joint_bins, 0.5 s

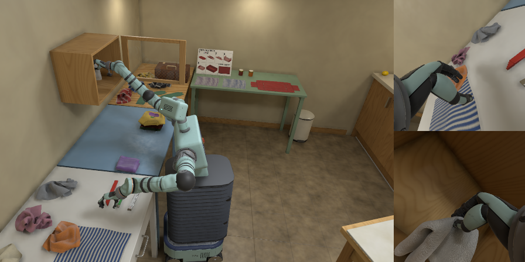R joints 99 69 -17 47 64 -51 12, 721 -539 511, 80 -18 -57, 56 -12 82, 1, tips 5 28 103, 18 39 104, 2 45 109. L joints 49 120 -48 127 69 -31 67, 495 396 122, 21 -1 -98, -98 5 -21, 42, tips 13 -12 105, 18 -67 105, 4 -67 105. Torso joints 149. Base. Camera 195 1425 1227, -11 -84 -54, -99 10 5

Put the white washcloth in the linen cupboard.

86 150 139 183 131 113 171 1 128 128 128 128 128 128 128 128 128 128 128 128 128 128 128 128 134 128 128 128 128 128 128 128 128 128 128 128 128 128
